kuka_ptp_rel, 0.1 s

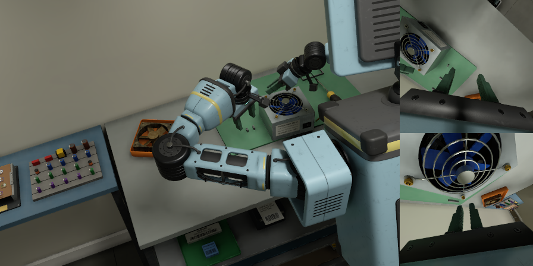R joints 109 7 -96 73 85 -38 13, 602 133 145, 32 63 -71, -83 54 11, 15. L joints 115 65 -85 121 -88 85 -97, 443 280 192, 13 -13 -98, -45 87 -18, 52. Torso joints 441. Base. Camera -572 575 1235, 69 -10 -71, -26 -96 -13

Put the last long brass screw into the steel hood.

R: PTP_REL {A1 -0.49, A2 2.07, A3 1.19, A4 1.38, A5 3.25, A6 -2.01, A7 6.27}
R: GRIP(19.3)
L: PTP_REL {A1 -0.04, A2 0.07, A3 -0.02, A4 0.02, A5 -0.01, A6 -0.05, A7 -0.05}
